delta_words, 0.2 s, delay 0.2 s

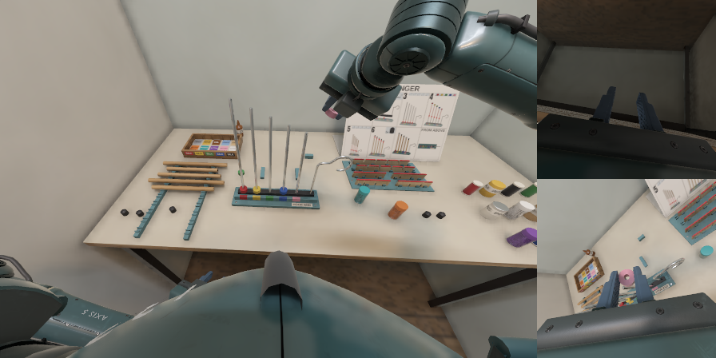R 144 175 384, -5 71 70, 86 39 -33, 23. L -155 580 156, 25 67 70, -94 0 34, 35. Base. Head 3 46. Camera 1288, 0 72 70, 100 0 0

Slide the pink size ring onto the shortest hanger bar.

R left 35 down 12 near 13 tipaway 2 ccw 10 tipright 15 close 23 L right 0 B500500500 E501500
